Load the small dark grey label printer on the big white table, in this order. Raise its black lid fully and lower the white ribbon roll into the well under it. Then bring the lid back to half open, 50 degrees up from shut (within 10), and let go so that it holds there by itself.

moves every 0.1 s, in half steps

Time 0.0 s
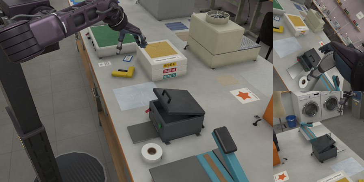C537 R493600446500600500578500563081t513490603i518589604m503590605r489590602l476588586e430562382

R500500504t500501500i500499500m500499500r500499500l500499500
R508506504500502502500t500512501i500488501m500488500r500488500l500491504
R522518507502504504500t500511501i500486501
R544536510504506506500t500514501i500487501m500488500r500489500l500493504
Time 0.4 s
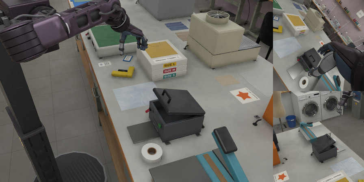C537 R496602446498600501579501561066t513500604i518577605m503579605r489579602l476580589e432562382

R563552513504510508500t500512500i500489500m500488500r500489500l501486503
R577564516506514510500t500512500i500489500m500488500r500488500l501482502
R585570518505516512500t500511500i500490500m500488500r500488500
R587572518507516512500t500511500i500493500m500489500r500488500l500496500
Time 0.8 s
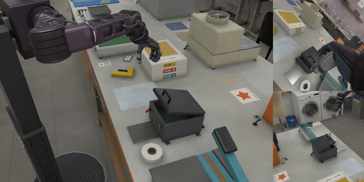C537 R511615449491599506584505554038t513514605i518564606m503565605r490565602l477563592e447565385

R587572518507514512500i500494500m500495500r500495500l500497500
R587572518507514512500t500503500i500495500m500495500r500495500
R585572516505516512500i500497500m500499500l500498500
R577578518506516510500t500506499i500495499m500496499
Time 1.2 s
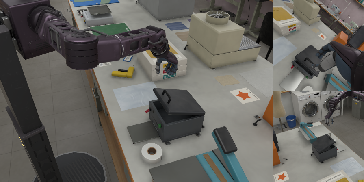C537 R528629452482598512588511546028t513519605i518559606m503559605r490559602l477561592e463573392

R563588519506514508500t500501500i500500499m500499500
R543594520504510506500i500501500
R521594519502506504500
R503582516t500499500
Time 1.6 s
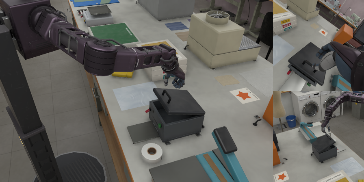C537 R536648456478596516590514541026t513520605i518559605m503558605r490559602l477561592e474583398

R493560512
R492532508
hold
hold
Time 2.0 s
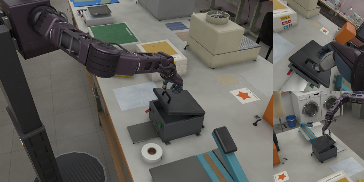C537 R535654457478596516590514541026t512520605i518559605m503558605r490559602l477561592e475585400

R498500502
hold
R498502502
R494514504
R490530506t500505500i500494500m500495500r500494500l500495500
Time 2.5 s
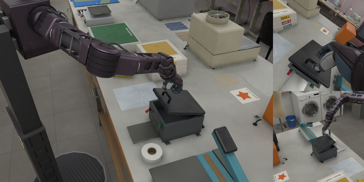C537 R535655457478596516590514541026t512520605i518559605m503558605r490559602l477561592e475585400

R488536507
R488534505t500505500i500494500m500494500r500494500l500495500
R492520504t500505500i500494500m500494500r500494500l500495500
Rt500504500i500494500m500494500r500495500l500495500
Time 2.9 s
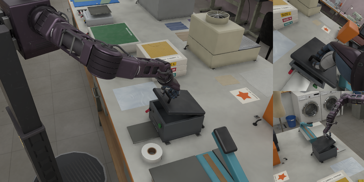C537 R533662457478596516590514541014t513525605i518552606m503552606r489552603l477555592e476587401

Rt500505500l500495500
Rt500503499i500497499m500499499
Rt501510497i500494498m500497499
Rt500502500i500500499m500499500
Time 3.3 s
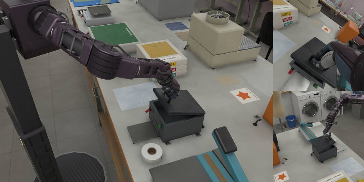C537 R533662457478596516590514541003t513531604i518546605m503548605r490548602l477550592e476587401

Ri500501501
R498498504t499500500i500499500r500494500l500494500
Rt501507498i500496499m500498499r500500499l500499500
R498498504t500499500i500501500m500501500r500501500l500501500
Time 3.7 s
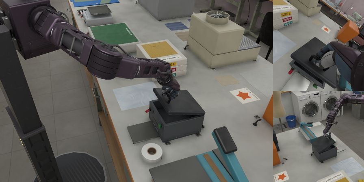C537 R533662458478596516590514541001t513533604i518546605m503547605r489545602l476547592e476587401

Rm500501500r500503500
hold
R498498504500502500500t500499501
R502490504
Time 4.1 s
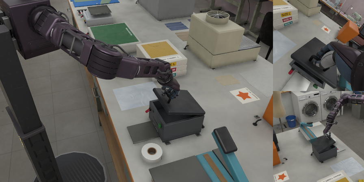C537 R533662458478596516590514540005t513531604i518548605m503548605r489548602l476550592e476587401

R510478506502502498500
R525462513502502496500t500501500
R543448518502504494500
R559440525502506494500t501504499
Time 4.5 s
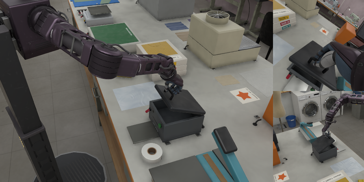C537 R537655459481597517591511539008t512527606i518548605m503548605r489548602l476550592e477587402

R569442527502506494500t501505498r500501500
R575452529502506494500m500501500l500501500
R579460532502506492500
R567470527502504494500t500500498i500504500m500504500r500504500l500504500
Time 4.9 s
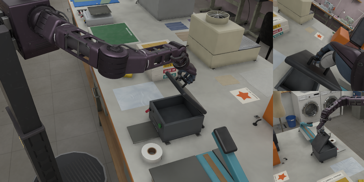C537 R552645465485597520593507535006t513529605i518548605m503548605r489549602l476551592e483591409

R549480520502502496500t500501498i500502500m500502500r500502500l501502500
R530482511500502496500t500492499i500510500m500509500r500508500l500509500
R518476505500502496500t500494499i500506500m500506500r500505500l500505500
R502462498502500494500t500488499i500510500m500510500r500508500l500509500
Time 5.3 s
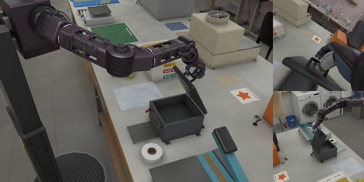C537 R560641467488597521594504534021t513522604i518556605m503555605r489555602l477558592e486594414

R484450489506500492500t500494500i500503500m500503500r500504500l500503500
R457454478508498490500t500489500i500509500m500509500r500509500l500510500
R427472469510498490500t500498501i500504500m500504500r500505500l500505500
R406492464511498488500t500491501i500511500m500511500r500511500l501509500
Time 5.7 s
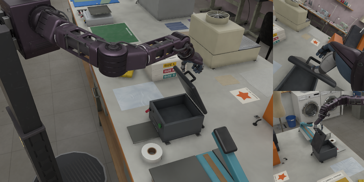C537 R553633463494596526594497535038t512513603i518564606m503564605r489563602l476566592e480587404

R396504463511498488500t500498501i500504500m500505500r500505500l500506499e419434424
R407520470510498490500t500490501i500510500m500511500r500511500l500509499
R433540481510498492500t500496500i500502500m500504500r500504500l500504499
R466556492508498492500t500491500i500509500m500509500r500509500l500507498
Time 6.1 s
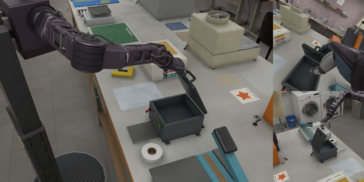C537 R536636457501595533593487535055t512506605i518572606m503573605r489573603l476575592e466577393

R496560502506498494500
R524540511502500494500
R545510520500502492500
R573500533496504490500r499502499
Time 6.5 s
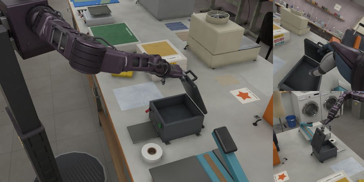C537 R538641457508593536591479534065t512500604i518578606m505577605r490578603l476580590e469579394

R596496542493506484500r499502499
R602504547491510482500m498501501
R602498549493510478500m498500501
R580498538495510478500r500499500
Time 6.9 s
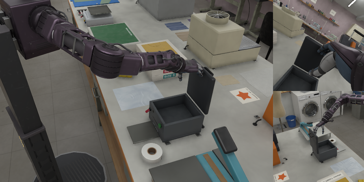C537 R559641465522592531590469531066t512500604i518578606m503579606r489580602l476580590e478588403

R561500529495508482500
R545504520497506486500
R537506516496506490500
R526508511498504492500m501501499
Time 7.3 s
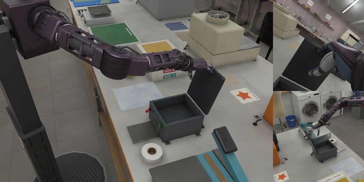C537 R569642470532590528587460528066t512500604i518578606m502578606r489579602l476580590e484594411

hold
Rm501505499r500501500
Ri499503499
R504502504m501506500
Ri499504499m501507500
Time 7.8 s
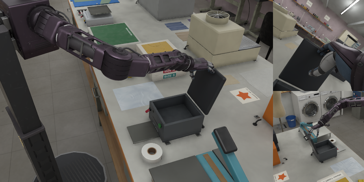C537 R571642470535590527587458527064t512500604i517577605m503575605r490578602l476580590e484596412

hold
R500502502498500502500t500499500i500506500m500509500r500503501l500501499
R488508493498506506500i500506499m500510499r500504501
R473516479496512510500t500498500i500508499m500512499r500505500l500502499
R450526460493520514500l501501500
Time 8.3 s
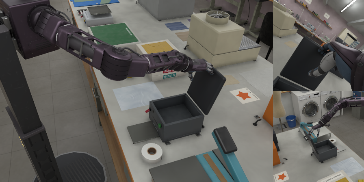C537 R568644468533591525589461524073t512498604i517583605m504585605r490582603l476581589e483595410

R430530445491528516500t500497500i500501500m500501500l501501500
R417534436489532518500m500496501l500501500
R415536434489534520500t500497500i500499501m500497501r500501500l500503499
R415540432489534522500
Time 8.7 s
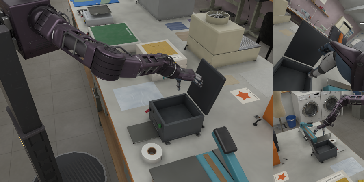C537 R554651455526596513596473507077t512495604i517584605m504584605r490584602l477582589e477589402

R417540432489534522500t500498500i500502500m500501500r500502500l500503499
R415542432489534522500r500502500
R415540432489534522500t500498500i500502500m500502500r500503500l499503499
R415540432489534522500m500502500
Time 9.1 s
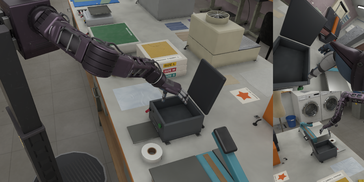C537 R537659441514599501598486486081t512493604i517586605m504585605r489586602l477585587e473583398

R415542430489534522500t501498500i500502500m500503500r500503500l500502499
R417544430489534522500
R419548432489534522500t500497499i500502499m500503500r500502500l500503498
R427560439489530520500
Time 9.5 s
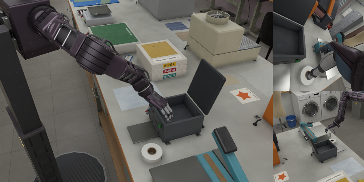C537 R521668427500600493593498464081t513491604i517587605m504589605r489589602l477587586e471580396

R436574449491526518500r500501500
R454588464493518514500
R471590477496512508500
R484576489498506504500
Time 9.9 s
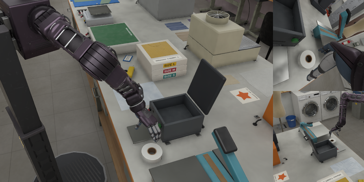C537 R511685418489599489587504451081t512489603i517585605m504590605r489590602l477586587e473587398

R494550498
R498526502
hold
hold
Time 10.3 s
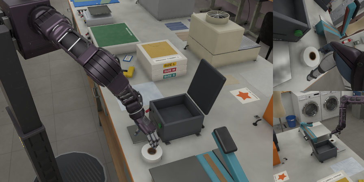C537 R510692418488599489586505450081t512489603i517585605m504590605r489590602l477586587e474593400

hold
Rm500498500
Ri499504499m500484499r500491501l499500500
Ri497504498m500459486r500464495l501481505
Ri496503498m501452466r502446473l505456496
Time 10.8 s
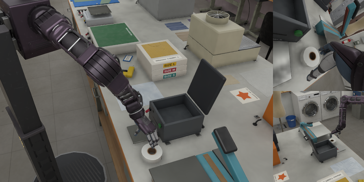C537 R510692418488599489586504450078t512489603i516588604m503571603r489577603l477582589e474592400

Ri497501499m502466460r502456456l506449472
Rl504467462
Rr501496481l501490470
Rm500499496l500501487
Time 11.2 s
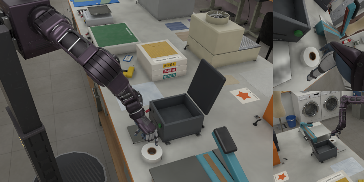C537 R510692418488599489586504450062t512489603i513589603m505537564r491533560l482532556e474592400

Rr500500498l500501495
R498500502t500507501i499489502r500501496l501500497
R498510502t500512502i499482502
R498520500t500514501
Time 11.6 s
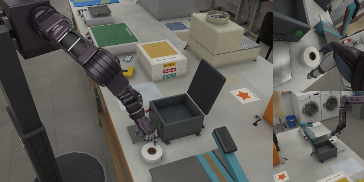C537 R510692418488599489587504450050t512495604i512579605m505536562r492534556l482533551e474593400

R498526498t500512500i500495500l500500499
R498528498t500504500i501500500
R498528498t501504500i501492500m500500499r500500499
R498528500t500501500i500499500m500501500r499500500e507520512
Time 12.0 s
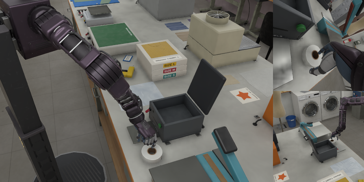C537 R510698417488599489586505450037t513505605i513572606m505536562r492534555l482533550e475597401

R498530500t500508500i500494500m500500499r500500499
R500530502t500504500i500495500m500500501r500500501
R498530502t500510500i500489500
R498526502t500510500i500488500
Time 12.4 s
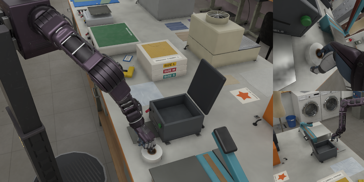C537 R510704417488599489587505450026t513511605i513564606m505537562r492534556l482533550e476602404

R500516502t500510500
R500508502t500510500i500502500
Rt500502499i500495498m500500499r500500499
Rt500506498i501489497m500500497r500500497l500500498
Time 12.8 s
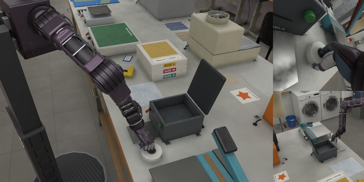C537 R510706417488599489586504450014t513521605i513559606m505537563r492534556l482533550e476604405

Rt500503498l501500498
Rt501508498i502488497m500500497
Rt501510498i501490498m500500497r500500498l501500498
R498488502t501511498i501491498r500500498
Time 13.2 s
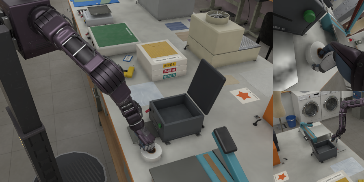C537 R510707417488599489586505450014t512519604i513554605m505537559r492534553l483533548e476604405

R498472502t501512498m500500497r500500498l500500498
R500446502i501490497r500500498l500500498
R500420502i502489497m500500497r500500498
R500402504t502513497i502487496r500500498l500500498
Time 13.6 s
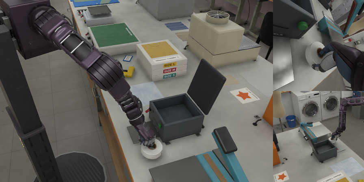C537 R510697417488599489587504450013t512520604i513554605m505537556r492533550l482533545e475596401

R504392508500498500500t502515496i503486495m500500498r500501498l500501498
R513396525500490500500t502516495i502484494m500501498
R528408543500482500500t502517495r500501499
R541430562500474500500r500501499l500501499
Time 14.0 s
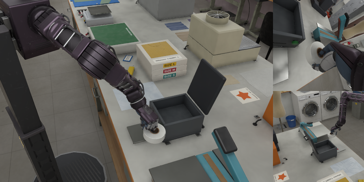C537 R513677421489599488590504456013t513520604i513554605m505537553r492534549l482534543e472583397

R553454576498468500500
R558476587500464500500
R562490589500462500500
R562494589500462500500r499501499l500501500
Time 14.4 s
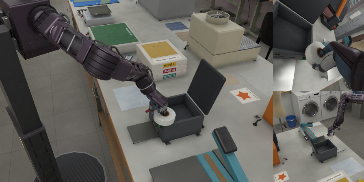C537 R524670437492599486597504478013t513520604i513554605m505538553r492535548l482535543e475588400

R560496587500462500500
R558504585500464500500
R554520581500466498500e532544548
R543546566500472498500
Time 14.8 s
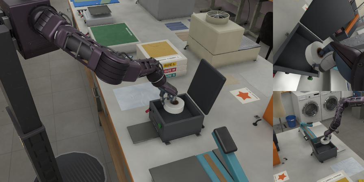C537 R536672453495599484600505503013t513520604i513554605m505538553r491536547l482535543e481597408

R530572545500480498500
R513586525500488498500
R502584508
R496568500
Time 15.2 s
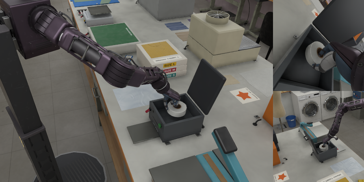C537 R541687460498599483599504513013t513520604i513554605m505538553r491536547l481535543e484607417

R496548498
R496528500
R498512500t502515496i503484495
Rt501507498i501492498
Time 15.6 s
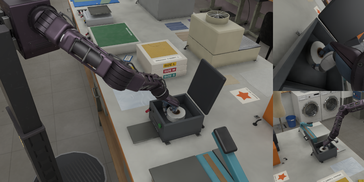C537 R541694460498599484599504513013t513520604i513554605m505538553r491536547l481535543e484611419

Rt499500500i500501500
R498498502t500498500i500503500
Rt500496500i500505500
Rt500489500i500513500m500499503r500500501l500499502
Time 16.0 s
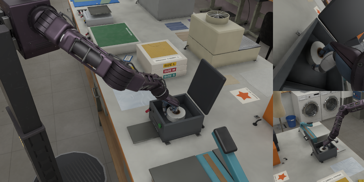C537 R541694460498599484599504513019t512517604i513558605m505538553r491536547l481535543e484611419

Rt500487500i500515500m500500505r500499503
Rt500492500i500511500m500500505r501497504l501498504
Rm500500505r500499505l501498503
Rm500500504l501499504
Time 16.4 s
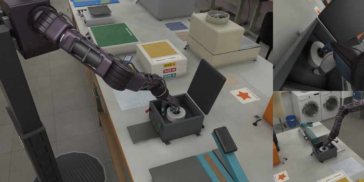C537 R541694460498599484599504513035t512507604i513571605m505537559r492534552l482533547e484611419

R498490500m500499504r500501503l500500503
R498474500r500500502
R498446500t500498500i500502500r500500502
R500420502l500500501
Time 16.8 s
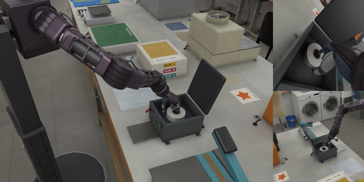C537 R541687460498599484599504513036t512506604i513572605m505536562r492534555l482533549e484608417

R506400500502500500500t500496500i500505500
R516392499504502500500
R532396495504502500500t500496500i500504500
R548400494506502498500
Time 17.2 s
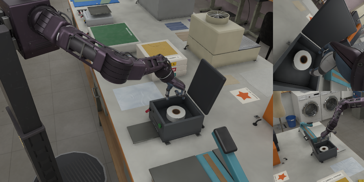C537 R545666459499599486599503512042t512502604i512577605m505536562r491534555l482533550e484599412

R560406491508502496500t500496500i500503500
R565410489510504496500
R567410489510504496500t500496500i500504500
R566410491510504494500e517480517
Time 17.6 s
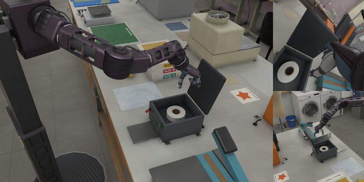C537 R559648457500600493600500510048t512498604i512581605m505536562r491534555l482533550e485595412

R566412491510504494500t500497500i500503500
R566412491510504494500i500502500
R570428495508502496500t500498500i500502500
R576454501504502496500
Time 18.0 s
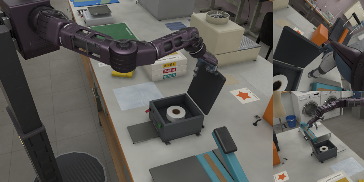C537 R573633455503600500600497508053t512495604i512584605m505536562r491534555l482533550e489592418

R578486510502502498500
R571514515
R547534514
R514546505
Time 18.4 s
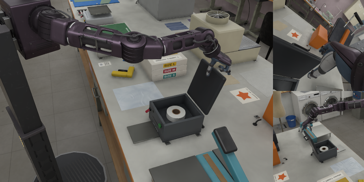C537 R586636458503600501600497507053t512495604i512584605m505536562r491534555l482533550e496593435

R482538491500498500500
R459516480500496502500
R439494475502494504500
R425484473502490508500
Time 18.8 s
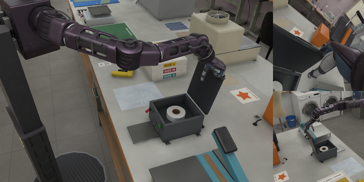C537 R578639454501600501599499510054t512495604i513586605m505536562r491534555l482533550e493595426

R413482468501488512500
R406486464501486514500i500497501
R402496461501486514500
R402506461501486516500
